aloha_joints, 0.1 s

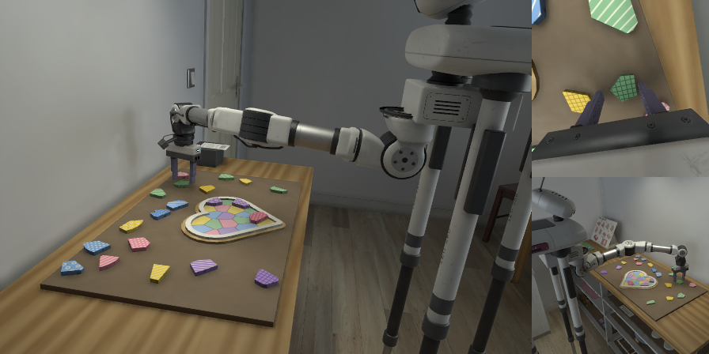R joints -4 96 103 49 77 85 -118, 883 -234 866, 0 1 -100, 96 -28 0, 61. Torso joints 608. Base. Camera 439 975 1332, 12 -94 -33, -99 -16 7
[-0.062, 1.674, 1.800, 0.847, 1.344, 1.476, -2.052, 0.56, 0.608, 0.000, 0.000, 0.000]

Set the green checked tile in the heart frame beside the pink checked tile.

[-0.052, 1.669, 1.801, 0.830, 1.346, 1.475, -2.045, 0.56, 0.608, 0.000, 0.000, 0.000]
